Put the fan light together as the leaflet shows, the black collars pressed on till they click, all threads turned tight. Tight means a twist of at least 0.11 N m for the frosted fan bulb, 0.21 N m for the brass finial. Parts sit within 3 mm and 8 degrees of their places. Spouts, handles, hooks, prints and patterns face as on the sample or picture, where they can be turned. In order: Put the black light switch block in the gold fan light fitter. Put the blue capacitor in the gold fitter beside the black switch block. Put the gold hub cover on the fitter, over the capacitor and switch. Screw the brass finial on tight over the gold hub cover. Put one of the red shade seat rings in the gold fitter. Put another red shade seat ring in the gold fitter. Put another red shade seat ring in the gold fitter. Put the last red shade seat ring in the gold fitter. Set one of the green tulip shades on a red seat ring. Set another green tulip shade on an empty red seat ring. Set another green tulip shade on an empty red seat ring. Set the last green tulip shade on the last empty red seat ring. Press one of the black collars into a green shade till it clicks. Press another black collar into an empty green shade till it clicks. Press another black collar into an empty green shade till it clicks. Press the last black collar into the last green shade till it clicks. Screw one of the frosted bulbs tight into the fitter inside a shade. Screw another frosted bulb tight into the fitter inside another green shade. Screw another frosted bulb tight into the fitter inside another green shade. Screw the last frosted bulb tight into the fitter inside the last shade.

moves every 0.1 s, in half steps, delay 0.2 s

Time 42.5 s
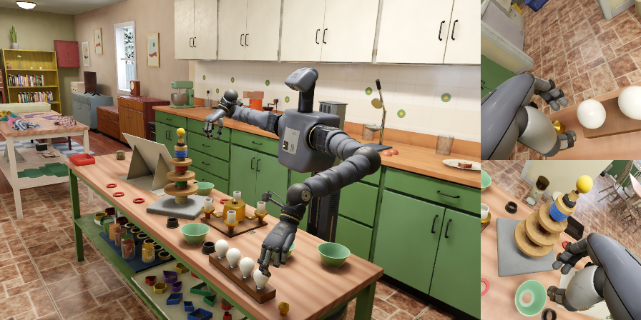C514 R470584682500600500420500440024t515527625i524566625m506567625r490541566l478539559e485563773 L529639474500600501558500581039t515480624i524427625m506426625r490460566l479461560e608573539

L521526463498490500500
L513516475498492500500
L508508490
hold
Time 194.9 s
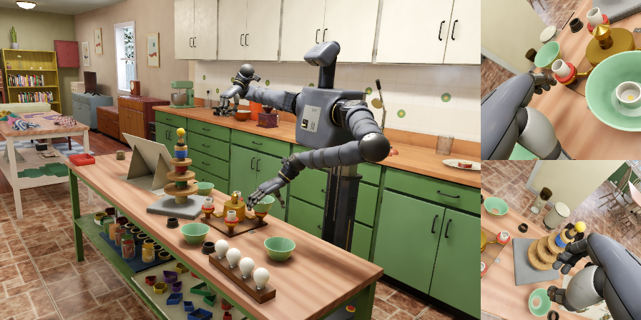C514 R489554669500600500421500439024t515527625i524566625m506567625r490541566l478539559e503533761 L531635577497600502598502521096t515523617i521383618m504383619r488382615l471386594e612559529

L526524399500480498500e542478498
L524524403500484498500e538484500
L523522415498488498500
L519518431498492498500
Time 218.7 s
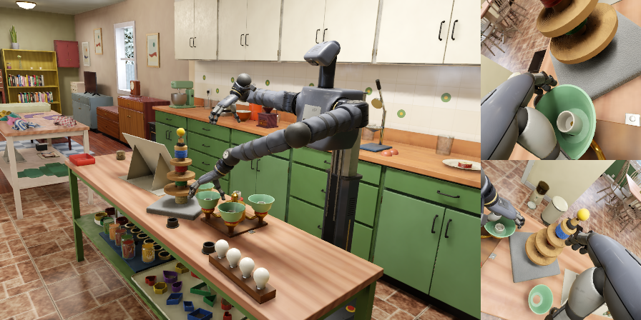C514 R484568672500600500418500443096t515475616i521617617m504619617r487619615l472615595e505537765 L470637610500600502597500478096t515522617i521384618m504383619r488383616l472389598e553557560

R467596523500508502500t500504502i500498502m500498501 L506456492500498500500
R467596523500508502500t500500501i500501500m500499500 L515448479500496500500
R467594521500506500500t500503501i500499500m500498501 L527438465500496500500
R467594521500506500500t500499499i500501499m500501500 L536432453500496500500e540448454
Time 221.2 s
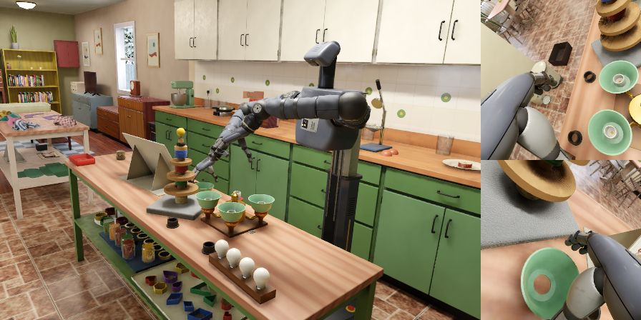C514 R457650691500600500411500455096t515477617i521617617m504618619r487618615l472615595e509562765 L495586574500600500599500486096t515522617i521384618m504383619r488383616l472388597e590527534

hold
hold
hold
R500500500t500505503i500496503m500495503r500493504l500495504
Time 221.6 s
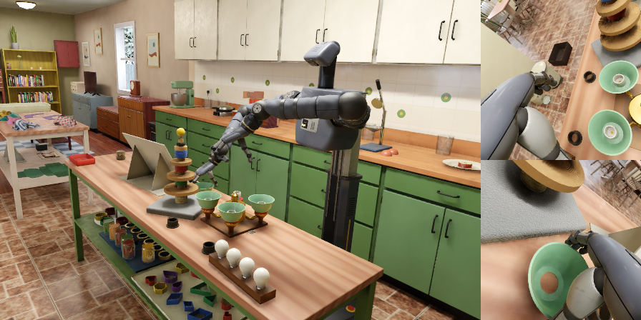C514 R457655690500600500411500455096t515477617i521617617m504618619r487618615l472615595e508565764 L495586574500600500599500486096t515522617i521384618m504383619r488383616l472388597e590527534

hold
Ri500495503m500495503r500493504l500495504
Ri500495503m500495503r500494503l500496503
Ri500495503m500495503r500494502l500494504
Rt500504502i500500499m500495503r500494501l500493504
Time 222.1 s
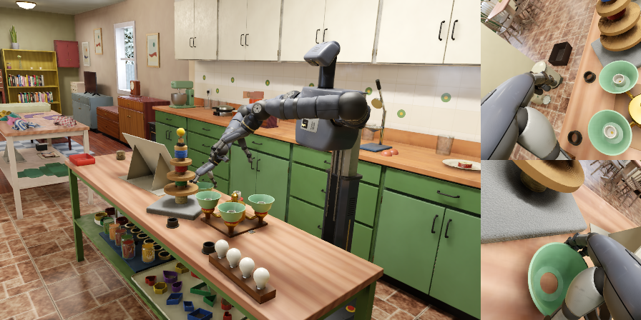C514 R456655690500600500411500455096t515481620i521613620m504613622r488611619l472610599e508565764 L495586575500600500599500486096t515522617i521384618m504383619r488383616l472388597e590527534

Rt500501500i500501499m500495502
Rm500495501r500494500l500499501
Ri500501499m500495500r500494500
Rm500496500r500494500
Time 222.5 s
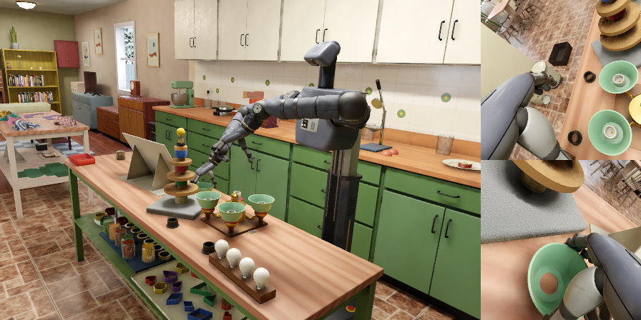C514 R457655690500600500411500455096t515483620i521611621m504606625r488604621l472602603e508565764 L495586575500600500599500486096t515522617i521384618m504383619r488383616l472388597e590527534

Rt500499500i500501500m500495500r500494500l500499501
Ri500503499m500495500r500494500
Rm500495500r500500501l500496502
Rm500495500r500502500l500496502
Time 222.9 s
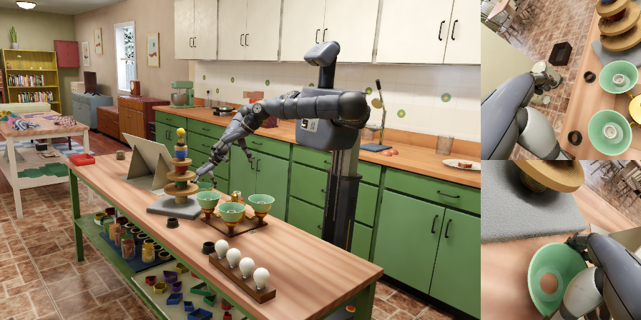C514 R457655690500600500411500455096t515482620i521612620m504600625r488597621l472602603e508565764 L495586575500600500599500486096t515522617i521384618m504383619r488383616l472388597e590527534

Rm500495500l500495502
Rt500505502i500497501m499500500r500503500l500503499
Rt499508503i500496502r500503500
Rm500499500
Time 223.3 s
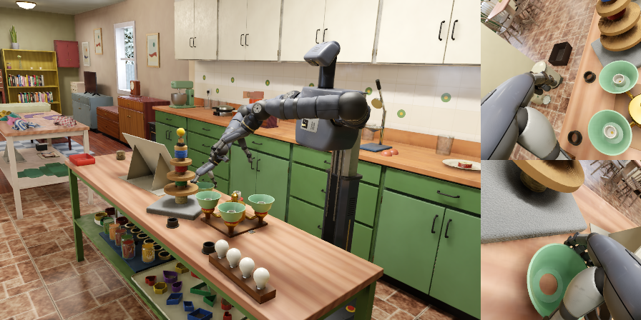C514 R457655690500600500411500455096t516481619i521615619m504595625r487597621l472595607e508565764 L495586575500600500599500486096t515522617i521384618m504383619r488383616l472388597e590527534

Rt499503501m501496500
Rt499502500r500499500
Rm501496500
hold
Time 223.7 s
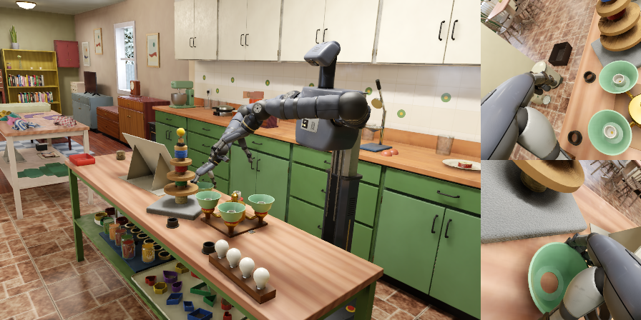C514 R457655690500600500411500455096t515485621i521612621m504599625r487600621l472598605e508565764 L495586575500600500599500486096t515522617i521384618m504383619r488383616l472388597e590527534

hold
R502488500
R504476498
R508466492500498500500i499499500m500495501l500501500
R519462479500494500500
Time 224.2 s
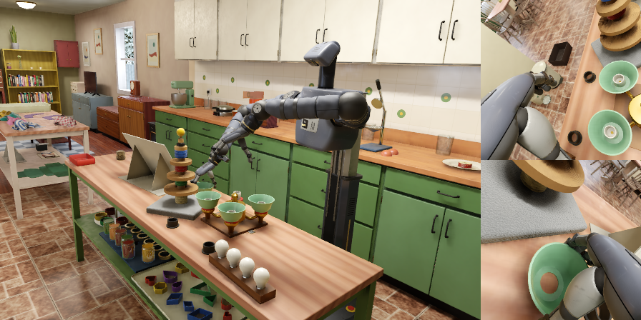C514 R457655690500600500411500455096t515485621i521611621m504598625r487599621l472599605e508564764 L495586575500600500599500486096t515522617i521384618m504383619r488383616l472388597e590527534

R535462463500492500500
R550460448500490500500m500497500
R557460436500488500500
R561458432500484500500
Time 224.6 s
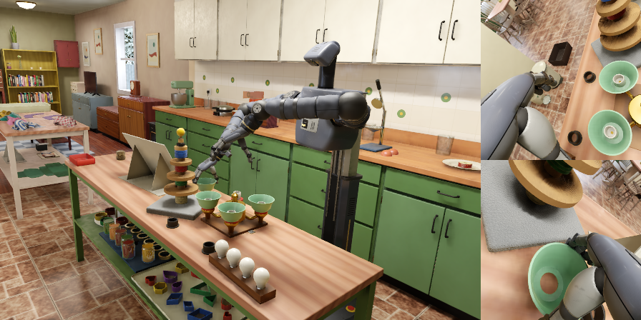C514 R461647686500600500412500452096t515485621i521610621m504598625r487599621l472599605e508562765 L495586575500600500599500486096t515522617i521384618m504383619r488383616l472388597e590527534

R559458428500482500500e477496475
R557456428500482500500m500495500
R557456428500482500500
R555456428500480500500
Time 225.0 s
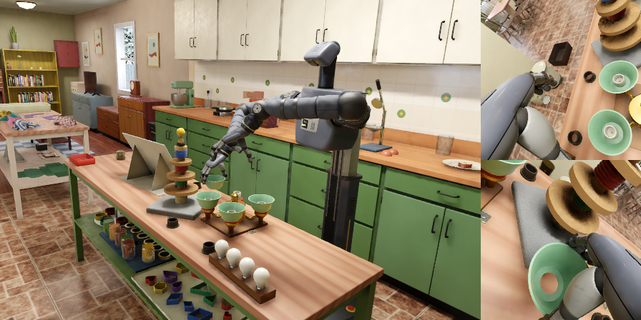C514 R473638672500600500418500443096t515485621i521610621m504598625r487599621l472599605e505562761 L495586575500600500599500486096t515522617i521384618m504383619r488383616l472388597e590527534

R553458424500478500500m501497500
R555462422500478498500
R555472422500476498500
R555484424500476500500
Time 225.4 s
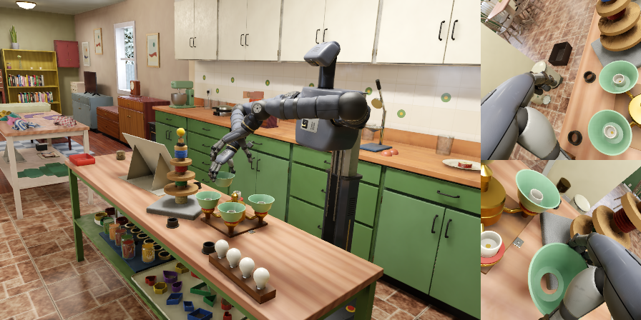C514 R485629656499600500427500431096t515485621i521610621m504597625r487599621l472599605e499563752 L495586575500600500599500486096t515522617i521384618m504383619r488383616l472388597e590527534

R548496436500480500500
R540504450498484500500
R529508467498488500500
R521508479500490500500
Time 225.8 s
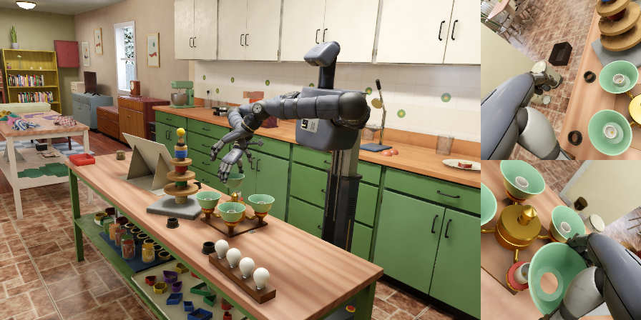C514 R496625640500600500440500420096t515485621i521611621m504598625r487599621l472599605e494565739 L495586574500600500599500486096t515522617i521384618m504383619r488383616l472388597e590527534

R510504490
hold
hold
hold
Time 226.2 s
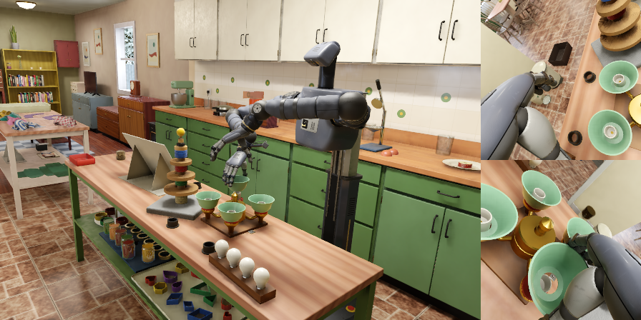C514 R501627635500600500446500416096t515485621i521611621m504598625r487599621l472599605e493567733 L495586575500600500599500486096t515522617i521384618m504383619r488383616l472388597e590527534

R502502500
R502506498
R502510498
R502510498
R502510500
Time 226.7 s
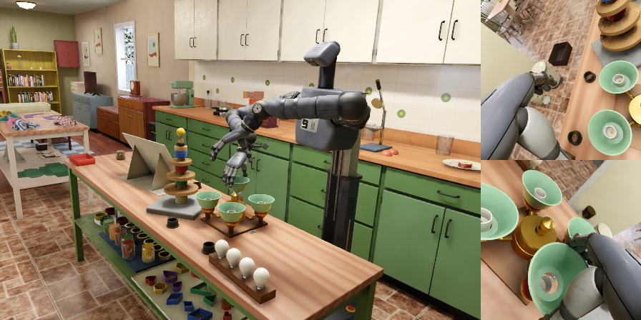C514 R501628635500600500445500416096t515485621i521611621m504598625r487599621l472599605e493568733 L495586575500600500599500486096t515522617i521384618m504383619r488383616l472388597e590527534

R502508500
R502510500500500498500
R500510500
R500510500
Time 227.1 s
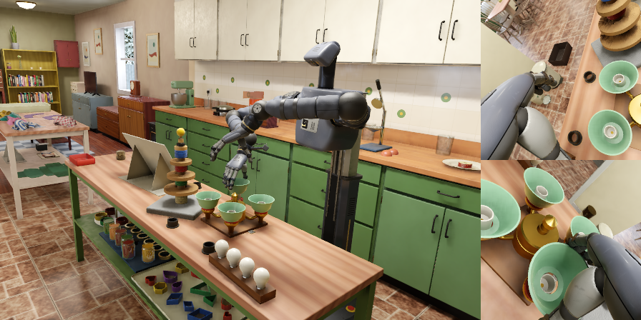C514 R501630635500600500445500416096t515485621i521611621m504598625r487599621l472599605e493569733 L495586574500600500599500486096t515522617i521384618m504383619r488383616l472388597e590527534

R500510500
R500510500
R500510500
R500510500
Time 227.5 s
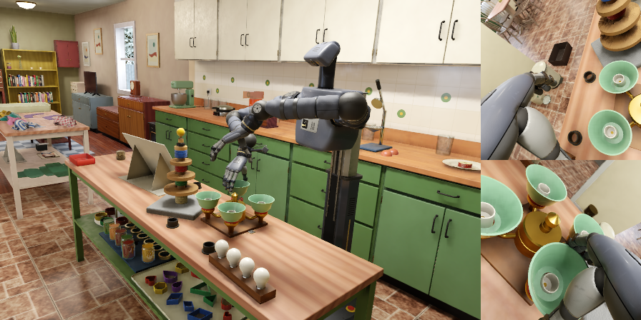C514 R502632635501600500445501416096t515485621i521611621m504598625r487599621l472599605e493570733 L495586574500600500599500486096t515522617i521384618m504383619r488383616l472388597e590527534

R500510500
R502510500
R502510500
R500510500
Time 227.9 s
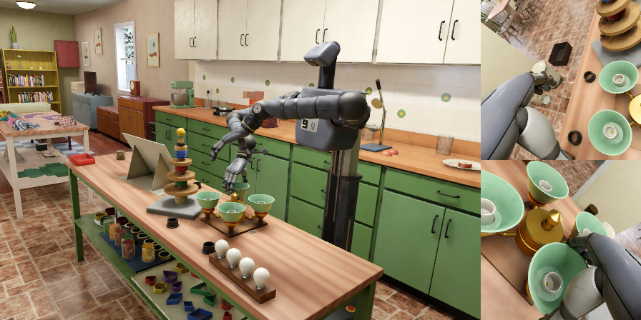C514 R501635635501600500445500416096t515485621i521611621m504598625r487599621l472599605e494571733 L495586574500600500599500486096t515522617i521384618m504383619r488383616l472388597e590527534

R500508500
R500510500t501502501i500499501m500496501
R500510500
R500508500
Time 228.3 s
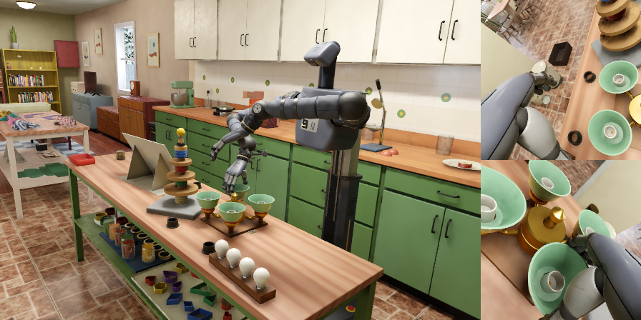C514 R501637635501600500445500416096t515485621i521611621m504598625r487599621l472599605e494572732 L495586574500600500599500486096t515522617i521384618m504383619r488383616l472388597e590527534

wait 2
Rt499501500i500499500m500498500
Rt500499500i500499500m500499500
Rt500498499i500502499m500501500r500502500l500501499
Rt500498498i500504498m500503500r500503500l500502499
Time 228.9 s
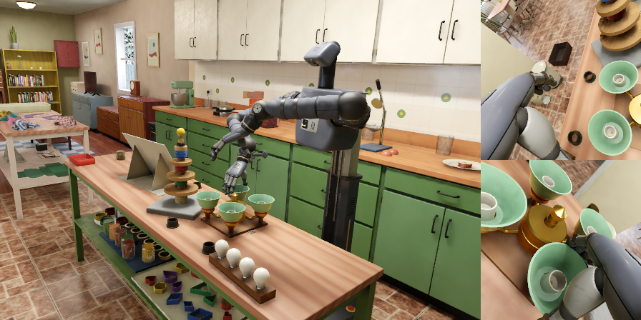C514 R501638634501600500445500416096t516483621i521611621m504598625r487599621l472599605e494573732 L495586574500600500599500486096t515522617i521384618m504383619r488383616l472388597e590527534

Rt500497498i500505497m500504500r500505500l500504498
Rt500495497i500507495m500512497r500511497l500508495
Rt499497498i500503498m500515494r500515494l501507495
Rt499499499i500500501l501506496
Ri500498502m500506497l500505496
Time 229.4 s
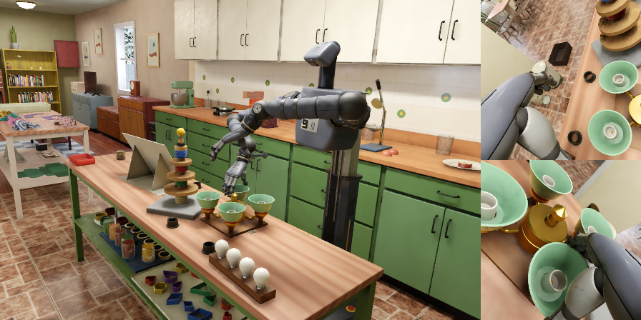C514 R501638635501600500445501416096t516479618i521616618m504604625r487606621l472604602e494573732 L495586575500600500599500486096t515522617i521384618m504383619r488383616l472388597e590527534

Rl499504497
R500498502l499504497
Rl499504497
R500498500l499504497
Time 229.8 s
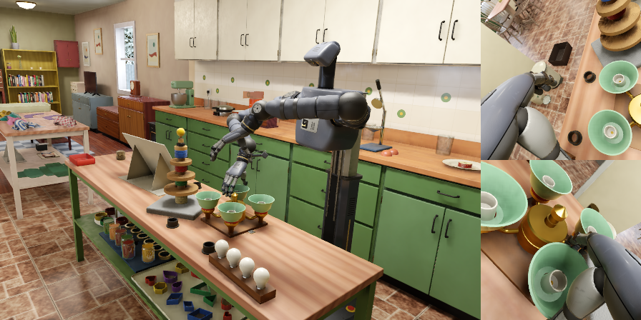C514 R501638635501600500445500416096t515478617i521616618m504616620r487617616l473608600e494573732 L495586574500600500599500486096t515522617i521384618m504383619r488383616l472388597e590527534

Rl499504497
R500494500
R500486500
R502478500
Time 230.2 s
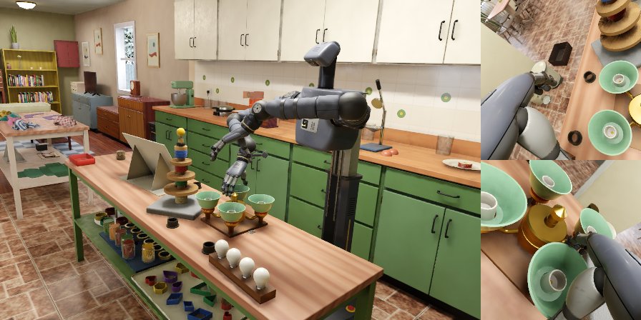C514 R501638635501600500445500416096t515478617i521616618m504616620r487617616l473611598e494573732 L495586575500600500599500486096t515522617i521384618m504383619r488383616l472388597e590527534

R502472500
R500466500e492476498
R500462500
R498466500
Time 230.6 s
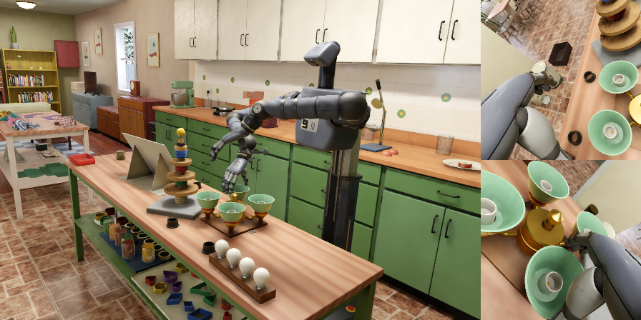C514 R502634635501600500445500416096t515478617i521616618m504616620r487617616l472614596e494571733 L495586574500600500599500486096t515522617i521384618m504383619r488383616l472388597e590527534

R500474502 L500500500
R500482500
R500492500
hold
